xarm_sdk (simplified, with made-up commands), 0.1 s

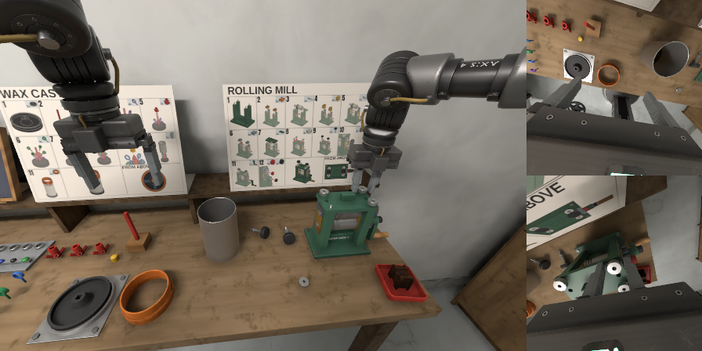R 561 -329 185, 0 0 -100, -14 -99 0, 34. L 486 227 293, 0 0 -100, 0 -100 0, 110. Base. Camera 140 -9 498, 85 -8 -52, -10 -100 0
right.set_servo_cartesian([561.1, -328.6, 185.2, 180.0, 0.0, -8.2])
right.set_gripper_position(264)
left.set_servo_cartesian([486.1, 226.7, 292.7, -180.0, 0.0, 0.0])
left.set_gripper_position(850)
base.move(0.0, 0.0, 0.0)

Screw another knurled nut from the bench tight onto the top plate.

right.set_servo_cartesian([560.2, -328.6, 186.4, 179.9, 0.0, 24.6])
left.set_servo_cartesian([485.9, 226.9, 292.6, -180.0, 0.0, 0.0])
